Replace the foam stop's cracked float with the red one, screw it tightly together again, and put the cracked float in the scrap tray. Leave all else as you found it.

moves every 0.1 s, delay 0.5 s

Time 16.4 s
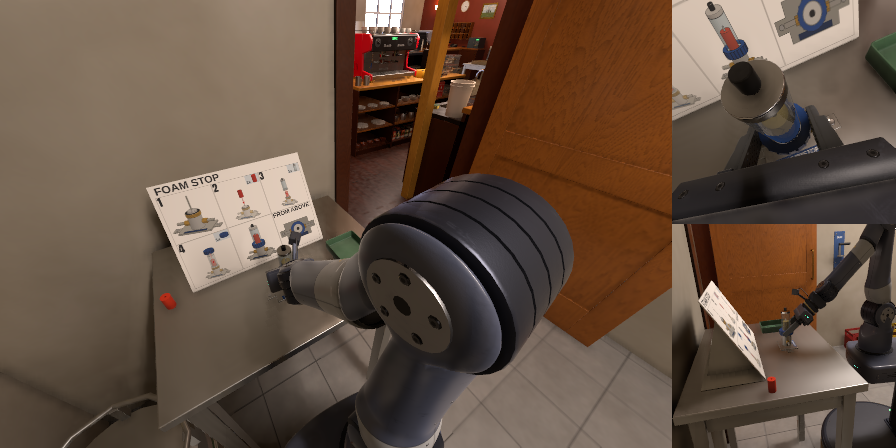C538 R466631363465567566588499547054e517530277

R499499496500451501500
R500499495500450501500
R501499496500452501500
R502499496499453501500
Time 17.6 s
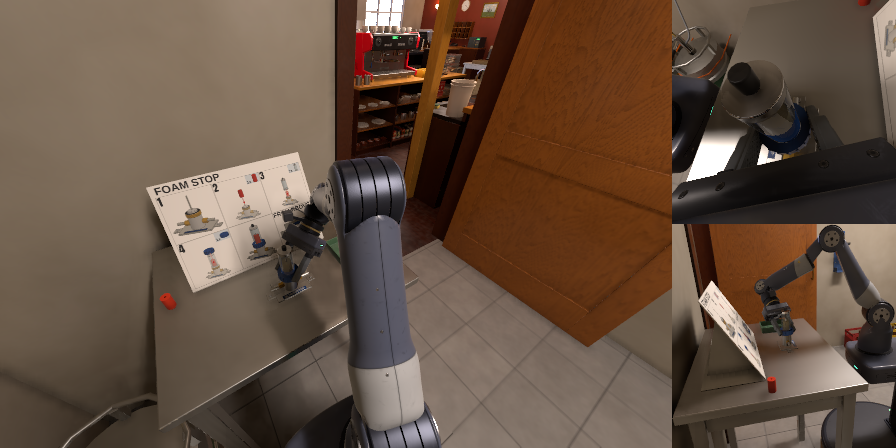C538 R467631358456567441420500560054e509546323

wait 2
R500499500500508500516
R498499501499517500500
R497499502500530500500
R497500503500541500500
R498499503500547500500
R498499504500549500500
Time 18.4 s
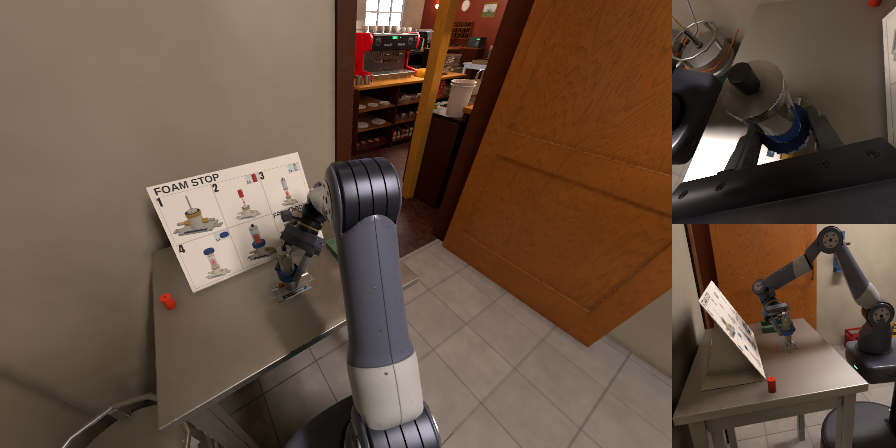C538 R467631358457567440418500558054e508547324

R499499504501550500500
R500499504501550500500
R501499505500550499500
R503500505500549499500
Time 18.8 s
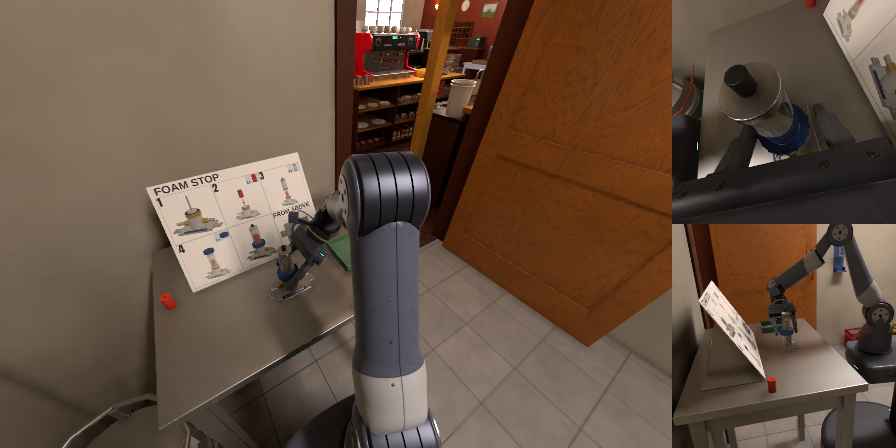C538 R465631359433567467456500590070e513541315

R504500504501548499500
R504499503501548500500
R504499503501546500500
R505500502500544499500
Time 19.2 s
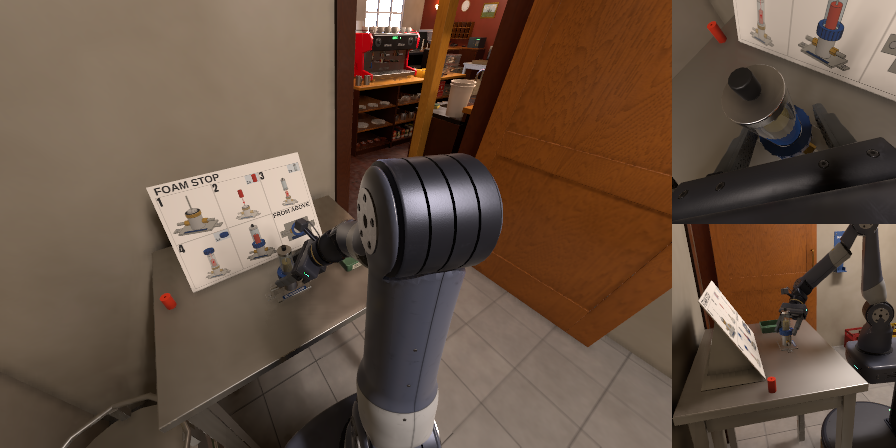C538 R465631361429567522530500595070e517533293

R505499503500545499500
R506500502500548499500
R506500500501549499500
R505500499501549499500
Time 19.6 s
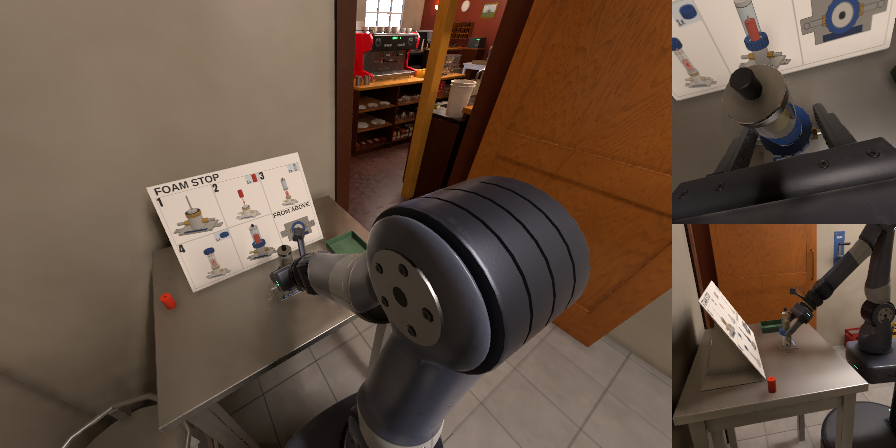C538 R466631363461567564586501551070e519530277

R505500499500550499500
R505500499500551499500
R505499498500549499500
R504499497500548500500
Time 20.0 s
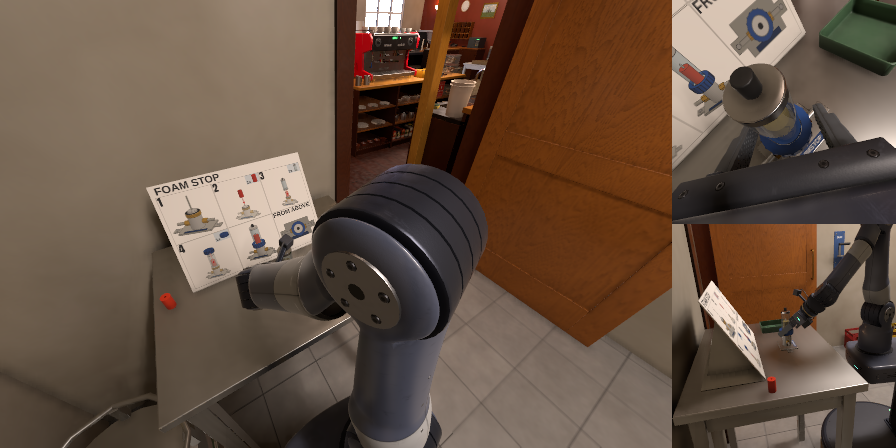C538 R468631363511567573599500484070e510531282

R503500497501538500500
R503500498500527499460
R502499499500510499460
R501499501500494500460
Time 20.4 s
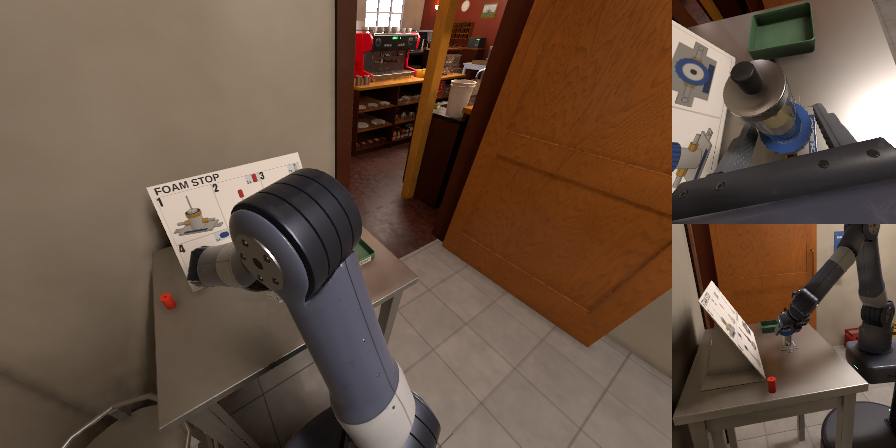C538 R470631362559567545561500421070e491538294

R501499502500477500460
R500499505500463501490
R499499505500455501490
R498499505500451500490
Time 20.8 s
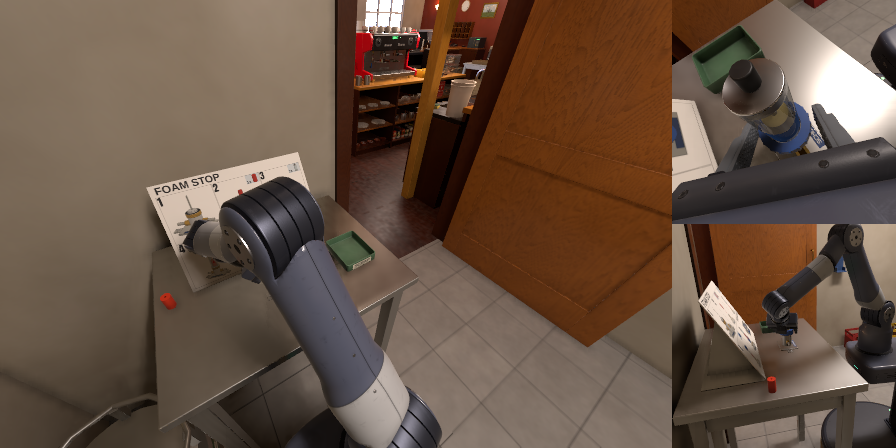C538 R471631361574567511515500401063e481547306

R497499505500450500500
R496499504500451501500
R496499504500451501500
R495499503499450501500
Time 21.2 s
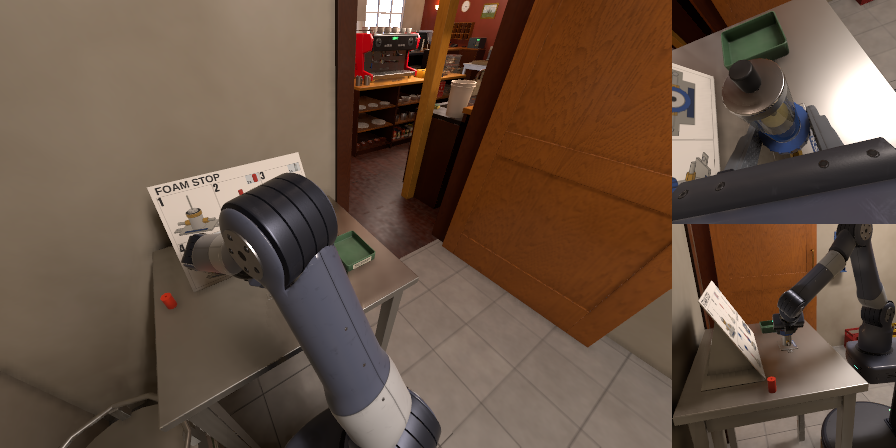C538 R470631362563567539553500415054e485542301

R495499502499452501500
R495499501500454501500
R495499500500455501500
R495499500500455501500
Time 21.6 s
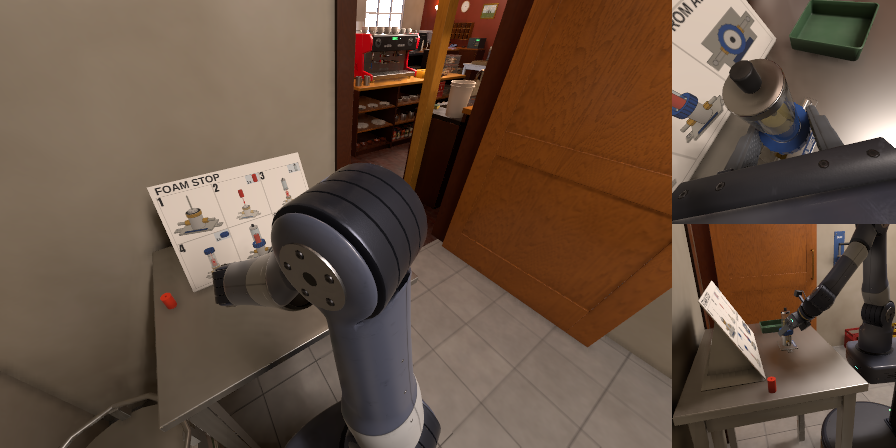C538 R469631363519566572597500474054e502533287

R495499499500454501500
R495499498500452501500
R495499497499450501500
R496499497499450501500
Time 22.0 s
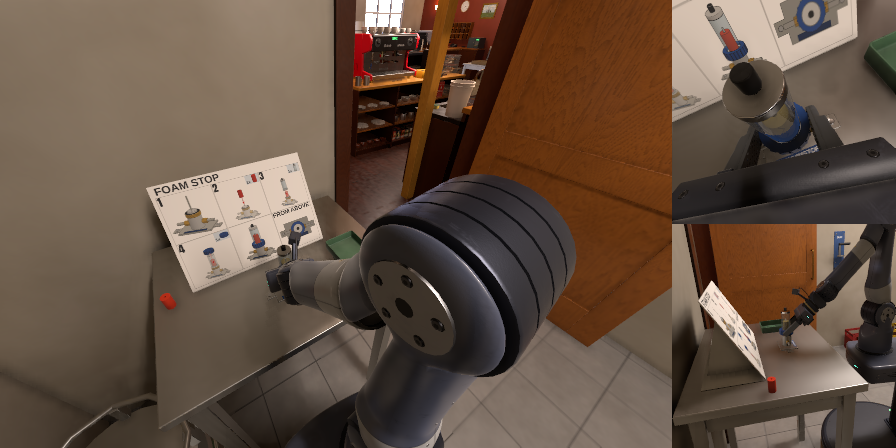C538 R466631363466567566589499546054e517530277

R497499496500450501500
R498499496500451501500
R499499496500451501500
R500499496500452501500
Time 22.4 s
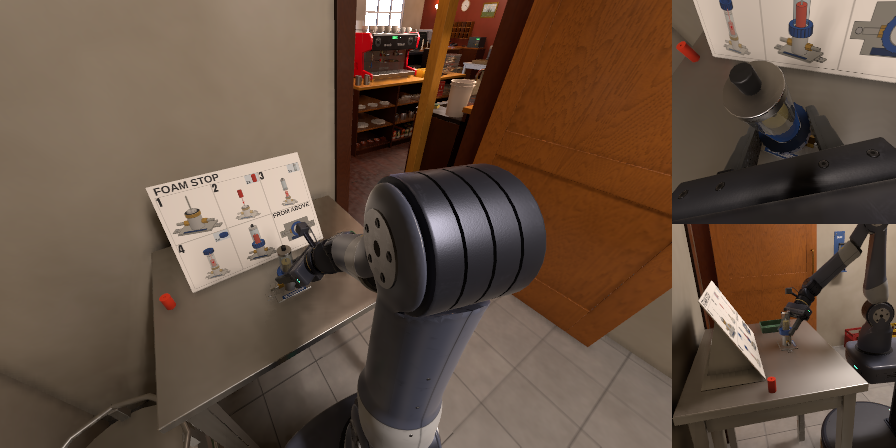C538 R466631361431567528537499593054e518531284

R501499497499459501500
R501499498499470501500
R500500498499482501500
R500500499500492500500
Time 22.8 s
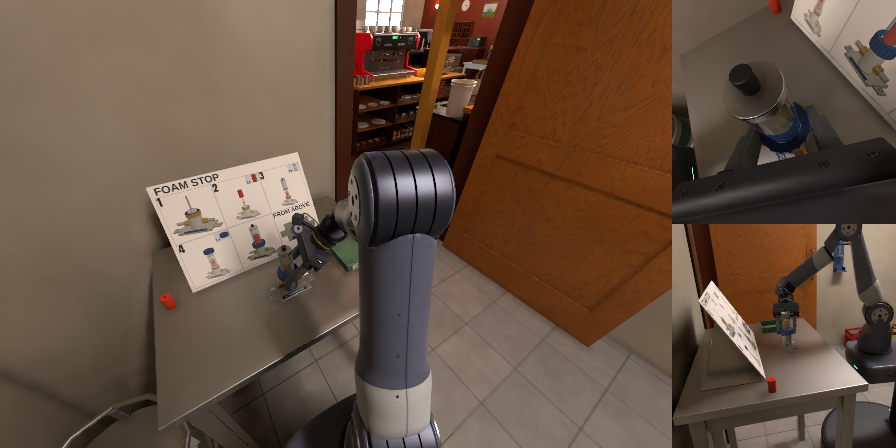C538 R466631359431568473463500593054e516537307

R499500499500498500500
hold
hold
R499500500500508500516
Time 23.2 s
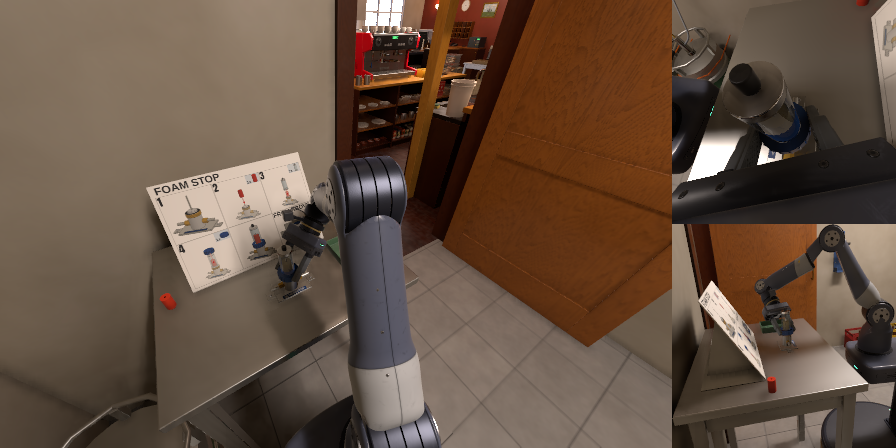C538 R467631358455567441420500560054e509546322

R498500501500517500500
R497499502500529501500
R497499503500541501500
R498499504500547500500
R498499504500550500500
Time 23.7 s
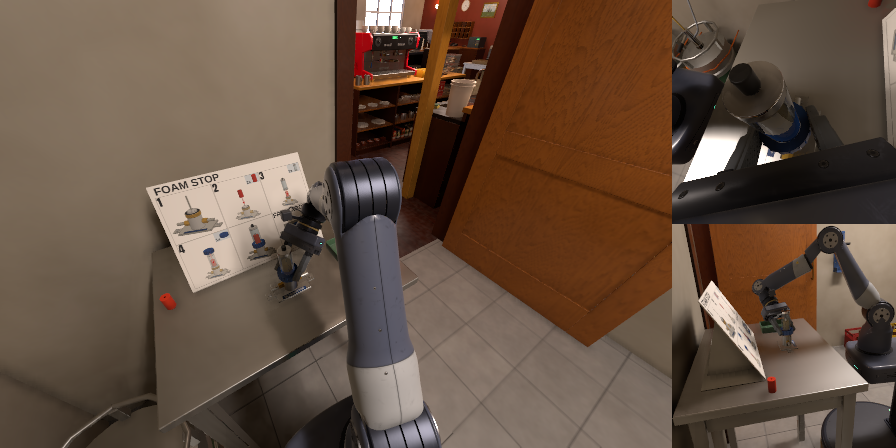C538 R467631358458567439418500557054e508547324

R499499504500550500500
R500499504500550499500
R501499505501549499500
R502499505501549499500
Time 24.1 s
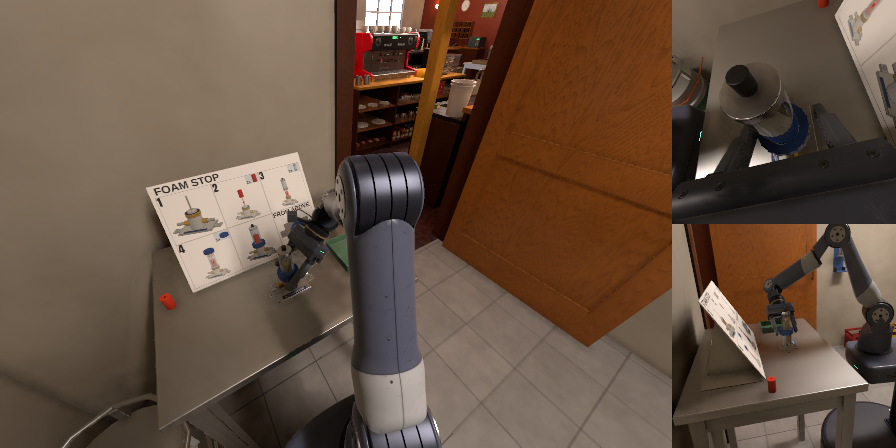C538 R466631359436567461448500585070e513541315

R504500504500550500500
R505499503500549500500
R505499503501548499500
R504499503501548499500
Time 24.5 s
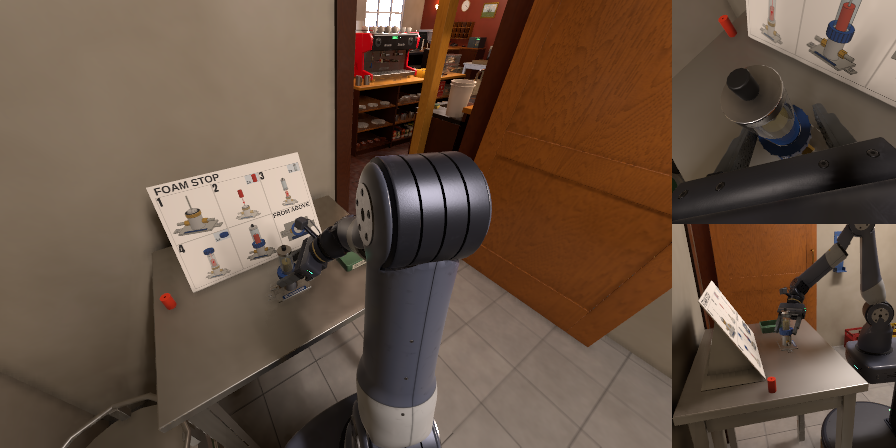C538 R465631361427567515520500598070e517533293

R505500502500548499500
R506500501500549499500
R506500500501549499500
R505500499501550499500
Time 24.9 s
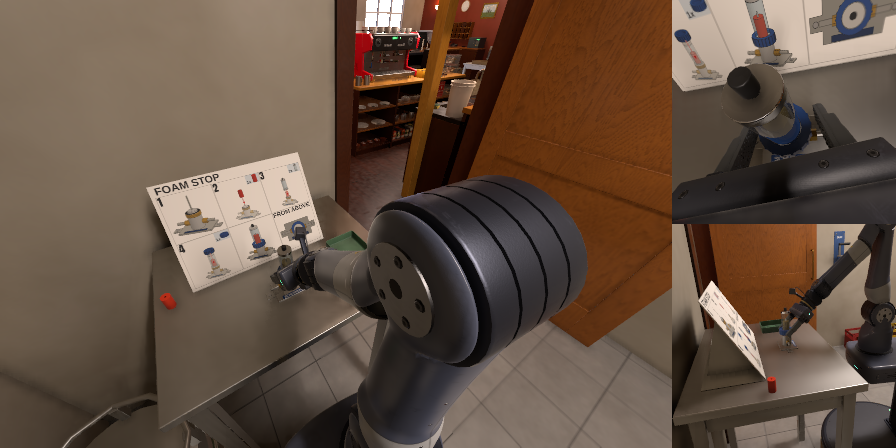C538 R466631363456567560581501559070e519530277

R504499499500550499500
R504499499500550500500
R504500498500549500500
R504500498500546499500
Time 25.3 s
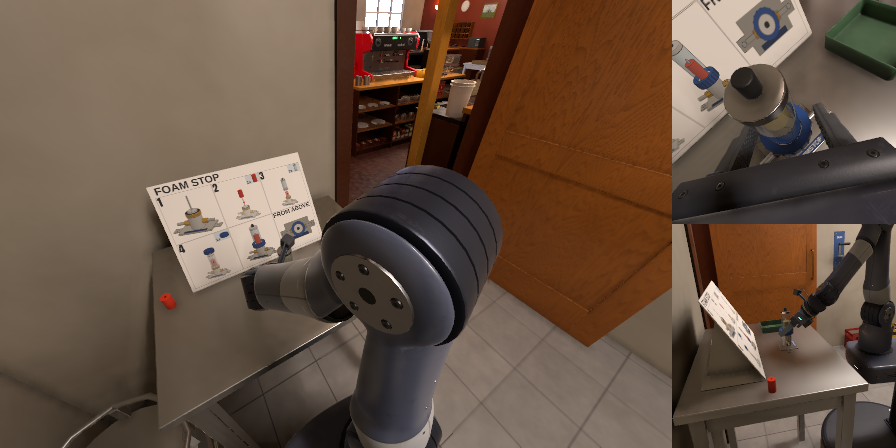C538 R468631363507567574599501490070e509532282

R503500498500536499500
R502500498500523499460
R502499500500506500460
R502499501500491500460
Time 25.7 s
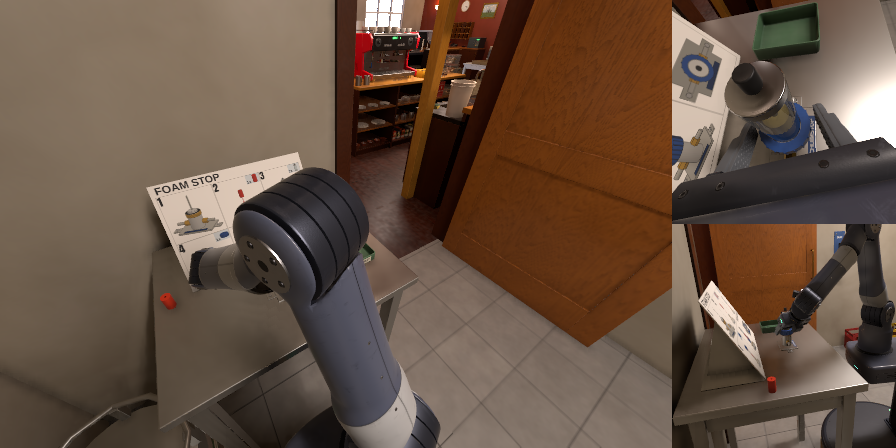C538 R470631362556567549565501424070e490539295

R501499502500475500460
R500499505500461500490
R498499505500453501490
R497499505500450501490
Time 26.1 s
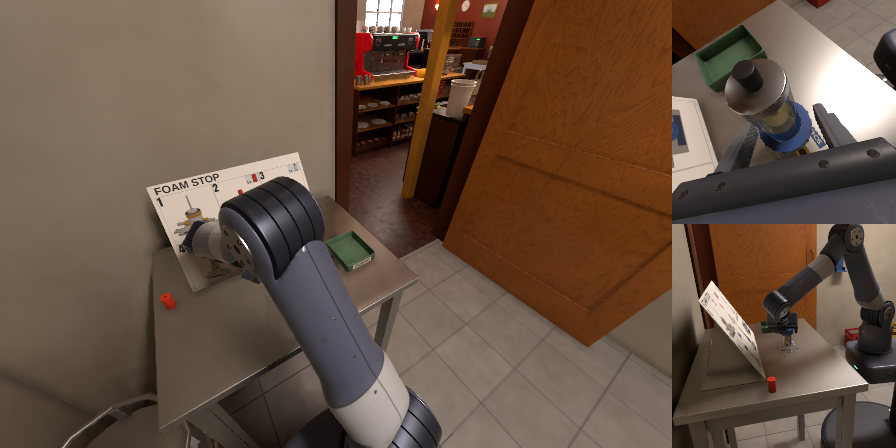C538 R471631361574566512517500401067e481547307

R497499505500450500500
R496499504500450500500
R495499504500450501500
R495499503499451501500
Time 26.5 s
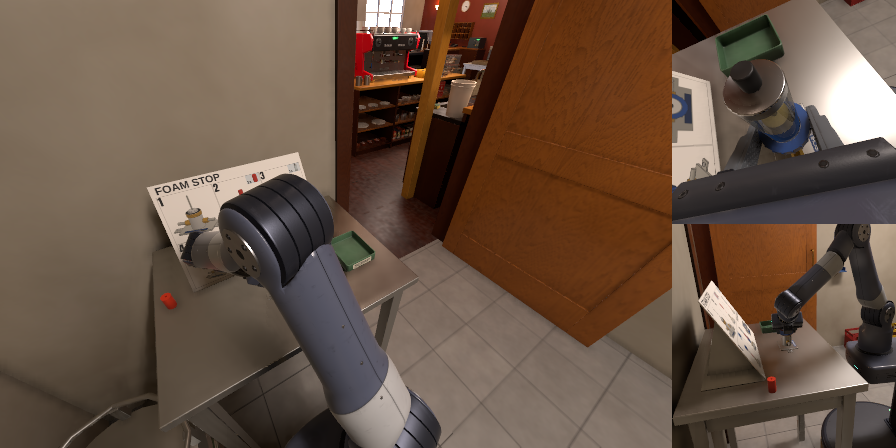C538 R471631362566566535548500412054e485542300

R495499502499454501500
R495499501500457501500
R495498500500457501500
R495499500500456501500
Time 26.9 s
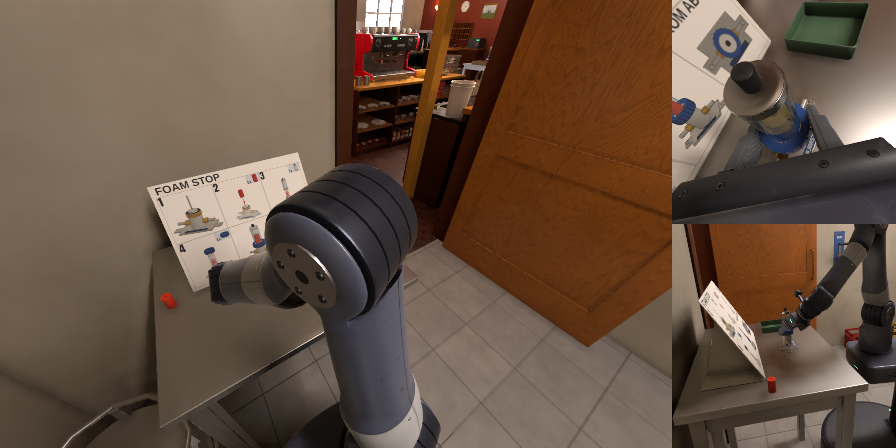C538 R469631363530566569592500460054e503533286

R495499499500454501500
R495499498500452501500
R495499498499451501500
R496499497499451501500
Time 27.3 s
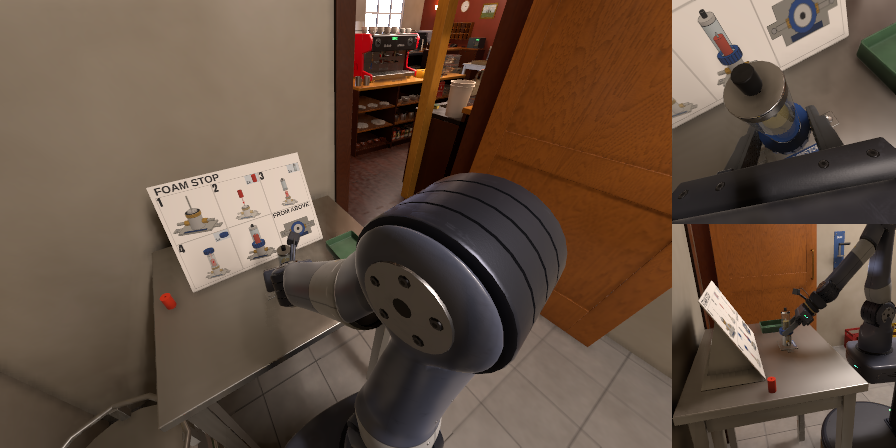C538 R466631363471567569592499539054e518530277

R497499497500451501500
R498499497500451501500
R499499497499452501500
R500499497499453501500
